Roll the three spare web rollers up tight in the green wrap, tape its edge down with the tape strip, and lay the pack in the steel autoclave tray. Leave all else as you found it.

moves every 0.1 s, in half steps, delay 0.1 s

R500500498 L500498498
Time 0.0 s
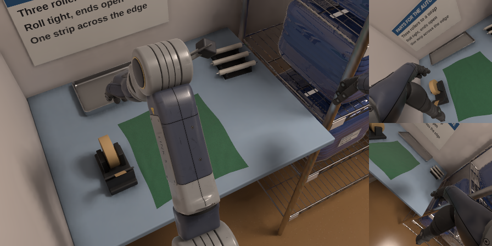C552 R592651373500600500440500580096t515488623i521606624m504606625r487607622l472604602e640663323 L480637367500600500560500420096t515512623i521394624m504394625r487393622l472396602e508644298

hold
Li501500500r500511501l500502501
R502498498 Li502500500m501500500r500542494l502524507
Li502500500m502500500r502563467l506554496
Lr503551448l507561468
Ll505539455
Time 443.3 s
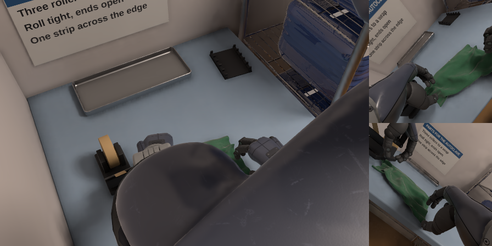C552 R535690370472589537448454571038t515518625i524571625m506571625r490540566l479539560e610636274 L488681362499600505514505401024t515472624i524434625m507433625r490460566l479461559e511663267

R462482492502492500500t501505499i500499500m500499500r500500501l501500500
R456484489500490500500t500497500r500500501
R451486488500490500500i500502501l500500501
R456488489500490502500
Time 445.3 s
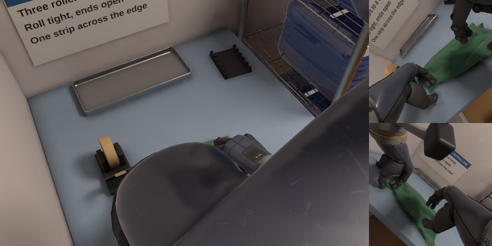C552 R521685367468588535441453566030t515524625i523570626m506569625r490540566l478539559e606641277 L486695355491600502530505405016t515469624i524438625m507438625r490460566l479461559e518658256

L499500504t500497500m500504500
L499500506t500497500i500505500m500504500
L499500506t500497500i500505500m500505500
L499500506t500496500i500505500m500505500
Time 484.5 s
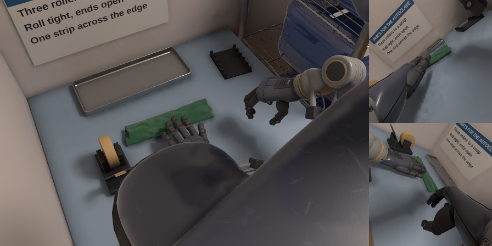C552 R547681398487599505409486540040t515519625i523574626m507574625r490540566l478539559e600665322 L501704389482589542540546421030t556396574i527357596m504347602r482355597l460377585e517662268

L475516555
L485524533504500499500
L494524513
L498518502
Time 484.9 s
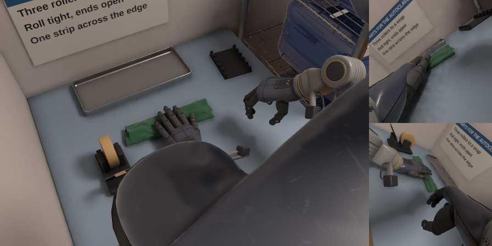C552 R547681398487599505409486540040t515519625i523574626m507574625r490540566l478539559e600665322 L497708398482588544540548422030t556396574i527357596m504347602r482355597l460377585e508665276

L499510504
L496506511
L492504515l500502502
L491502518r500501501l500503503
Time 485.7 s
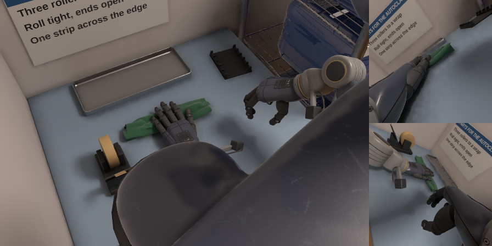C552 R547681398487599505409486540040t515519625i523574626m507574625r490540566l478539559e600665322 L494710404481587545540549422030t556396574i527357596m504347602r482355597l460376584e498666283

L494496511l500503503
L498490502l500503504
L504474489l500502503
L510458476496500499500
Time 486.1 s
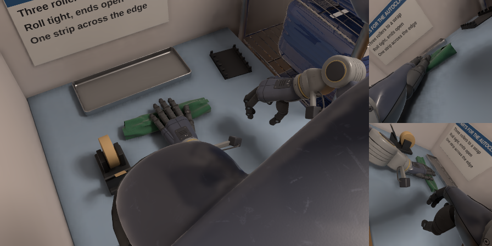C552 R547681398487599505409486540040t515519625i523574626m507574625r490540566l478539559e600665321 L493708406482588545540548422030t556396574i527357596m504347602r482355597l460379587e495666286

L521464454l500498498
L530484428496500501500
L536494415496500501500
L538496412494500503500l500499499
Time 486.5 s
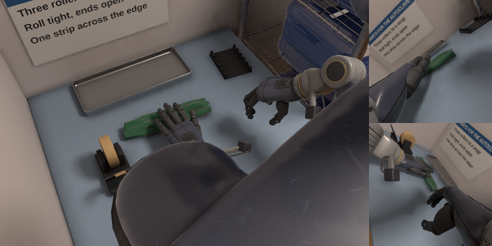C552 R547681398487599505409486540040t515519625i523574626m507574625r490540566l478539559e600665321 L500702391482589542541545421030t556396574i527357596m504347602r482355597l460378586e515663270

L540498412492500501500e581456425
L538498414492500499500e565452430
L541498418489500496500l500500499e547452433
L545498417489500494500l500501500
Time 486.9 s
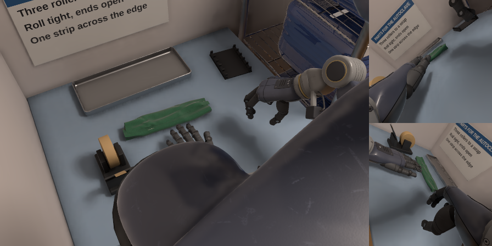C552 R547681398487599505409486540040t515519625i523574626m507574625r490540566l478539559e600665322 L509702372483592536540540418030t556396574i527357596m504347602r482355597l460377585e530653255

L545496417487500494500
L545496417487500494500
L531498442491500495500l500499500
L512500478
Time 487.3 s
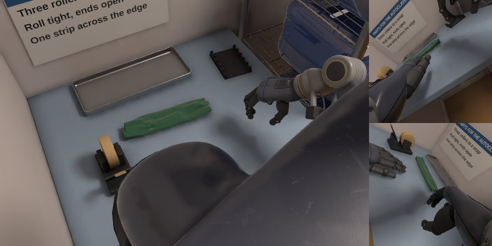C552 R547681398487599505409486540040t515519625i523574626m507574625r490540566l478539559e600665322 L518701356487595528542531415030t556396574i527357596m504347602r482355597l460377585e535643242

hold
Ll500500499
Ll500499498
L500500498
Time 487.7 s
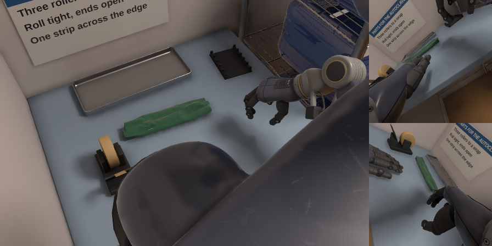C552 R547681398487599505409486540040t515519625i523574626m507574625r490540566l478539559e600665322 L518702356487595528542531415030t556396574i527357596m504347602r482355597l460378586e535642242

R500496498 L500498498l500499498
R500486498e500488500 L500486498e504486499
R500470498e500472500 L500470498e504470501
R500456500e500462502 L500456498e502460500
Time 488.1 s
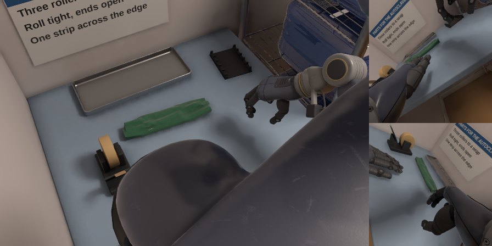C552 R547678398487599505409486540040t515519625i523574626m507574625r490540566l478539559e599664322 L518699356487595528542531415030t556396574i527357596m504347602r482355597l461379587e535641242

R500450500e499460504 L500448498l499498498e500458498
R500452498e498460502 L500452500e500458500
R500458498e500460500 L500460500l499498497e500460502
R500462498e500460498 L500464498l500498497e500460500
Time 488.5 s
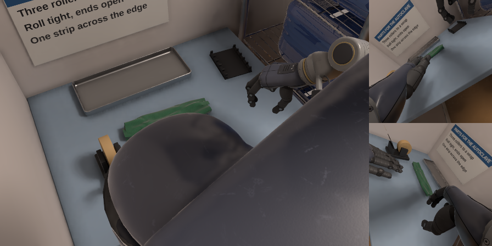C552 R547668398487599505409486540040t515519625i523574626m507574625r490540566l478539559e599656322 L518689356487595528542531415030t556396574i527357596m504347602r482355597l460377586e536632242

R500470498e501460494 L500472498l500499499e498462502
Re503474493 L502486498l500501500e498478502
hold
Ll500501501
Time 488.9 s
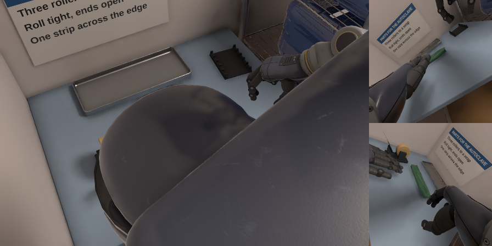C552 R547663398487599505409486540040t515519625i523574626m507574625r490540566l478539559e600648322 L518684356487595528542531415030t556396574i527357596m504347602r482355597l460377585e535625242

hold
hold
B501500500
B509500500
B523500500
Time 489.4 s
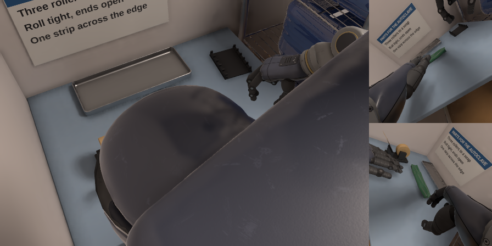C552 R547663398487599505409486540040t515519625i523574626m507574625r490540566l478539559e600648322 L518684356487595528542531415030t556396574i527357596m504347602r482355597l460377585e535625242

B534500500
B538499501
B532499501
B518500500
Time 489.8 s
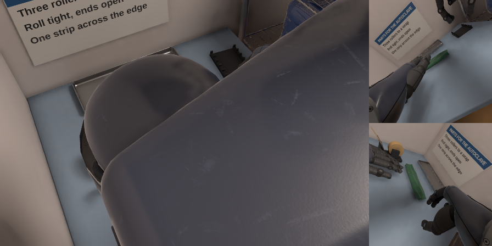C552 R540663412487599505409487540040t515519625i523574626m507574625r490540566l478539559e592648337 L511684370487595528542531415030t556396574i527357596m504347602r482355597l460377585e528625257

hold
hold
hold
hold
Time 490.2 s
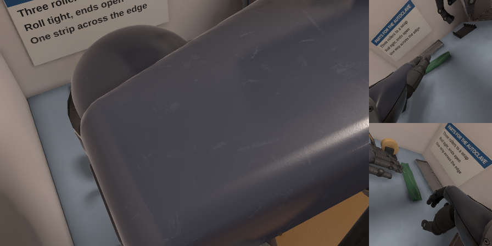C552 R540663413487599505409486540040t515519625i523574626m507574625r490540566l478539559e592648337 L510684371487595528542531415030t556396574i527357596m504347602r482355597l460377585e528624257

hold
hold
hold
hold
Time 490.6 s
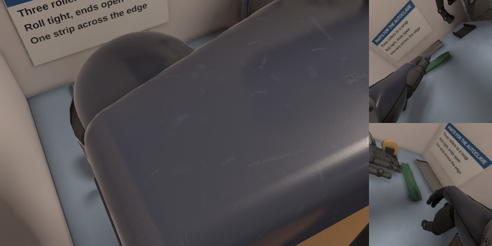C552 R539663414487599505409487540040t515519625i523574626m507574625r490540566l478539559e592648337 L510684372487595528542530415030t556396574i527357596m504347602r482355597l460377585e528625258

hold
R499498494502498500500t500503500i500498500 L499502496500500500500
R485498486506486497500t500507500i500494500m500495500 L497518492496500499500
R471496472511474494500 L493536485491500495500
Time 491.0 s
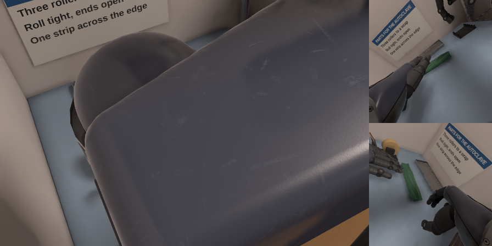C552 R539663413487599506409486539040t515520625i523574626m507574625r490540566l478539559e592648337 L510684371487595528542531415030t556396574i527357596m504347602r482355597l460377585e528625258

R464496466513468494500t500505500i500494500m500495500 L493542481489500494500
R465496463513466492500t500501499i500499499m500498500 L492542479489500496500
R467494463513466492500t500507498i500496499m500497499r500500499 L494542479489500496500
R467494463513468494500t500501500i500499500m500497500r500500501 L495540481489500496500
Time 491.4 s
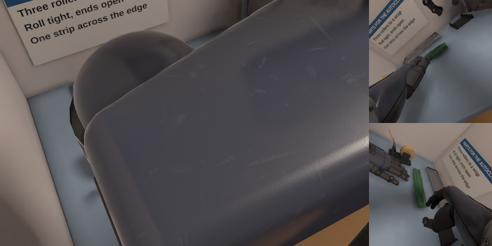C552 R533662407491599512402489517027t515526625i523567625m506569625r490540566l478539559e593648338 L509693367490597521543523413030t556396574i527357596m504347602r482355597l460377585e527626258

R466496465513468494500t500505500i500497500m500498500r500500499 L496524489
R466496465513468494500t501511497i500494498m500495498r500500498l501500498
R467496463513468494500t500498500i500501500m500500501r500501500l501500500
R467496463513468494500m500501501r500500501
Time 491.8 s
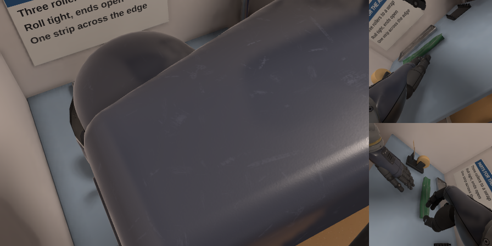C552 R525661399492598520401494491017t515533623i523564625m506565624r490540565l478539559e593648340 L508699365492598516543518412030t556396574i527357596m504347602r482355597l460377585e526627259

R467494463513466494500
R468496465513466492500
R468496465513468492500
R467496463511468494500
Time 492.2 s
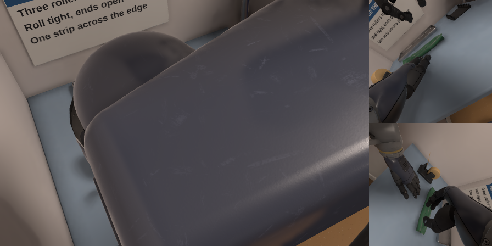C552 R517660391491595529407503463024t515528624i523566625m506566625r490540566l479539559e592649345 L508698365492598516543518412030t556396574i527357596m504347602r482355597l460377585e526627259

R468498465511468494500
R468498465513468494500
R468498465513468494500
R468498465513466494500
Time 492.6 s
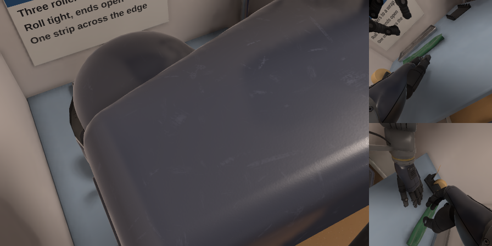C552 R511660384488593535418511444024t515528624i523567625m506566625r490540566l479539559e589649349 L508698365492598516543518412030t556396574i527357596m504347602r482355597l460377585e526627259

R468498465513466492500
R468498465513468492500
R470498465513468494500
R470500465513468494500
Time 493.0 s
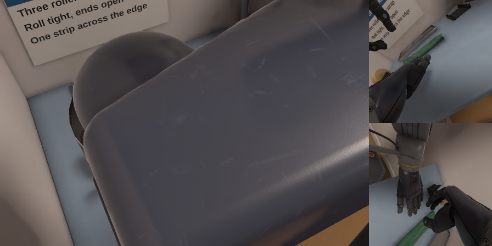C552 R503660377484590541435522427024t515528624i523567625m506566625r490540566l479539559e584648355 L508699365492598516543518412030t556396574i527357596m504347602r482355597l460377585e526627259

R470500465513468494500
R468498465511468494500
R468498465511466494500
R470500465513466492500
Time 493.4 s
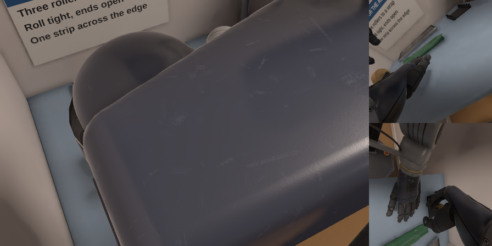C552 R495659368477586545459534415024t515528624i523567625m506566625r490540566l479539559e575647361 L508698365492598516543518412030t556396574i527357596m504347602r482355597l460377585e526627259

R470500465513468492500
R470498465513468494500
R470498465513468494500
R470498465513468494500
